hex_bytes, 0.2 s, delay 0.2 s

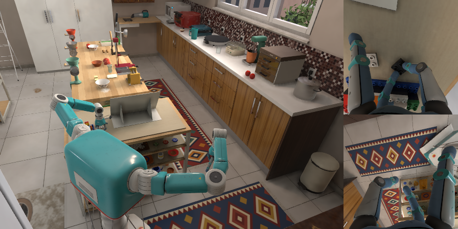R 291 1001 980, 0 100 1, -82 -1 57, 17, tips 0 -16 123, 95 0 110, 0 15 123, -96 0 108. L -524 1171 1462, -1 100 1, 97 1 -24, 15, tips 0 14 123, 92 0 112, 0 -14 123, -95 0 109. Base. Camera 1202, 2 56 83, 100 -4 0

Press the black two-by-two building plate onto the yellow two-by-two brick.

800800800800800800DC6800800800800800800800800800800800800800800800800800800F5680080080080080080080080D800800800800800800800
